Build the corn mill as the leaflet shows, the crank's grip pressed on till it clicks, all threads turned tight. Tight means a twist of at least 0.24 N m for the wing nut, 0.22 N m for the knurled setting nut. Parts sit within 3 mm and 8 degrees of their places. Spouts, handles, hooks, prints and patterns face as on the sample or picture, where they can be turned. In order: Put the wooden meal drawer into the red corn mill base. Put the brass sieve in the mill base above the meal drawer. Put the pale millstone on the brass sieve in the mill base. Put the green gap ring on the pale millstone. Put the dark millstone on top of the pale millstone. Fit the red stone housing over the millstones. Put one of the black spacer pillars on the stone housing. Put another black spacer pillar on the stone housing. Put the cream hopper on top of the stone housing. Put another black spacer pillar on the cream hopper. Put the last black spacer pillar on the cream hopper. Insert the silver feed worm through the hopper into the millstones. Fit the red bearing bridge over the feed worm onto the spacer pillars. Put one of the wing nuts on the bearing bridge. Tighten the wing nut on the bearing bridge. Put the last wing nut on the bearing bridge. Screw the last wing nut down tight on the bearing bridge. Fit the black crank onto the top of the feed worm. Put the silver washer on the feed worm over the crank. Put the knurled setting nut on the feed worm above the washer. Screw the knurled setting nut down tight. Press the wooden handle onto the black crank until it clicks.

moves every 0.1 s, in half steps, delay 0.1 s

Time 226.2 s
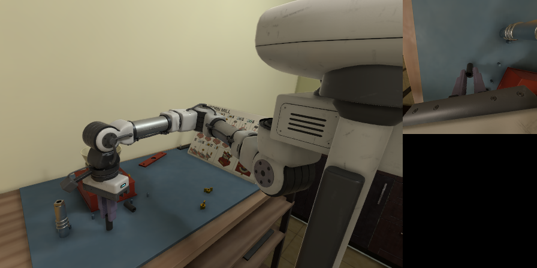C517 R444597363499600500407499538015e505540430

R500484500
hold
R500498500
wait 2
R496482508500506500500
R490462516500516500500e506488502
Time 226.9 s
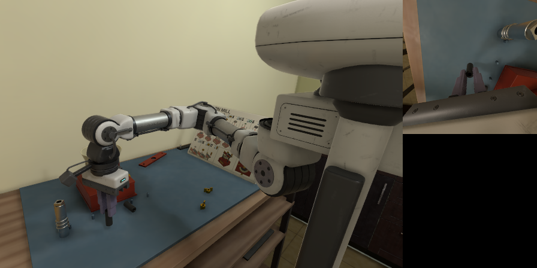C517 R444595364499600500407499538015e506539430

R484438528500528500500
R480424534500536500500
R476406542500550500500
R474396544500560500500
R472392546500566500500
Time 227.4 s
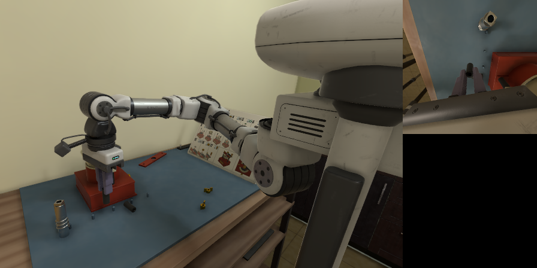C517 R439577372499600500424499565015e508528430

R472394546500568500500
R472398548500570500500
R470404552500572500500
R464414560500572500500
R458426570500572500500
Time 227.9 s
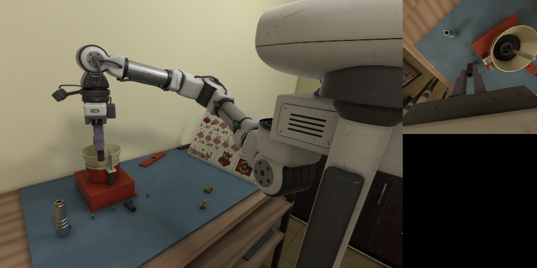C517 R432551384499600499475501597015e510513425

R452442580500570500500
R448458590500570500500
R444476596502570500500
R440490602502568502500
R436504606502564502500
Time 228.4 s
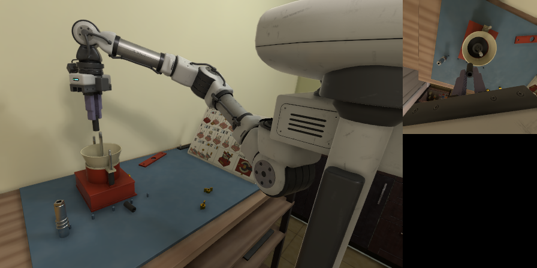C517 R419539405499600499536501593015e503508418

R438516604502560502500
R452540578502550500500
R472558546502538500500
R488560518502522500500
R496548506
